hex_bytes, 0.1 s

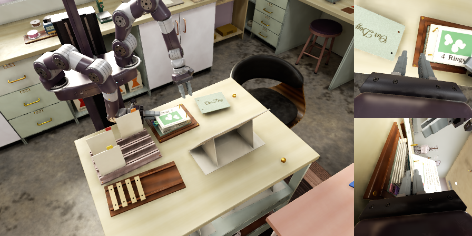R -153 956 916, 100 9 2, 9 -99 5, 7. L 1 911 1014, 21 90 -38, -88 1 -47, 30. Base. Camera 1011, -4 73 68, 100 6 0

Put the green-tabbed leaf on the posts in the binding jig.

800800800800800800FF882C830815800800800AD6800800800
